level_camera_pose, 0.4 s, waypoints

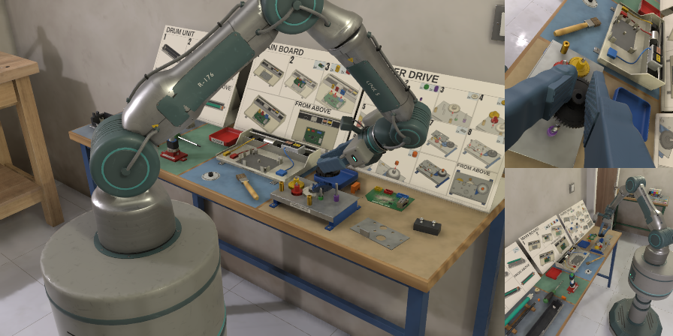R 144 611 1210, -63 57 53, 55 -16 82, 14. Base. Camera 741, -3 46 89, 100 6 0
R536653552437557553555484582014 B500500500

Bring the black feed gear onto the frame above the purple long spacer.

R540657547436557551553484583009
